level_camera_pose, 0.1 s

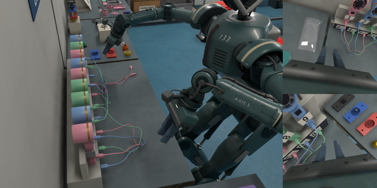R -196 662 1365, -49 86 16, 31 0 95, 26. L 62 571 603, -50 86 -11, -21 0 98, 23. Base. Camera 791, 0 57 82, 100 1 0
R451666591451586516531500595026 L516643401450586489479500598023 B500500500

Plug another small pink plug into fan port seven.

R462666594457586529555500583026
